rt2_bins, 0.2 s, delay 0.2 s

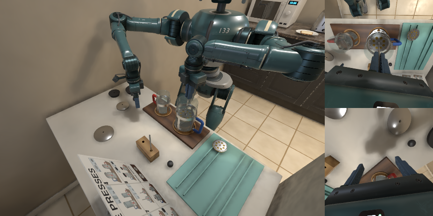R 431 -230 910, 0 0 -100, -68 -73 0, 90. L 380 41 1026, 1 0 -100, 42 91 0, 5. Base. Camera 862 226 1424, -61 -40 -68, -55 83 0

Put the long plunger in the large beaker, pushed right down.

0 128 128 128 128 128 128 47 128 128 105 128 128 128 254 128 128 128
